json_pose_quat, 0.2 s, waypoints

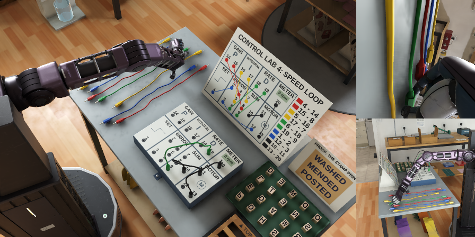R 292 -744 10, 24 -78 -57, 95 32 -4, 8, tips 13 24 104, 13 53 105, 5 36 63, -8 34 56, -18 33 50. Base. Camera -690 -292 1170, 49 -21 -85, -39 -92 1
{"arm": {"position": [0.292, -0.744, 0.010], "rotation": [0.365, 0.509, 0.727, -0.283], "gripper": 0.008, "thumb": [0.013, 0.024, 0.104], "index": [0.013, 0.053, 0.105], "middle": [0.005, 0.036, 0.063], "ring": [-0.008, 0.034, 0.056], "little": [-0.018, 0.033, 0.050]}, "base": [0.000, 0.000, 0.000]}

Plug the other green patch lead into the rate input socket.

{"arm": {"position": [0.292, -0.744, 0.007], "rotation": [0.364, 0.509, 0.727, -0.282], "gripper": 0.011, "thumb": [0.013, 0.023, 0.104], "index": [0.012, 0.057, 0.106], "middle": [0.005, 0.036, 0.062], "little": [-0.017, 0.033, 0.050]}}
